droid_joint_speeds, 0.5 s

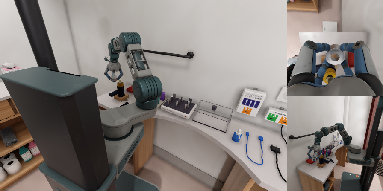R joints 33 -86 37 73 0 52 109, 527 347 956, 18 24 -95, 57 -82 -10, 48, tips 0 -34 156, 34 0 157, 0 33 157, -33 0 157. Torso joints 573. Base. Camera -326 -308 1351, 81 36 -47, 41 -91 1

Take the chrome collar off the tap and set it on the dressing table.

[-0.76, 0.79, 0.65, -0.52, -0.01, 0.44, 0.44, 0.79, 0.000, 0.000, 0.000, 0.000, 0.000, 0.000, 0.000, 0.000, 0.000, 0.000, 0.000, 0.000, 0.000, 0.000, 0.000, 0.000]
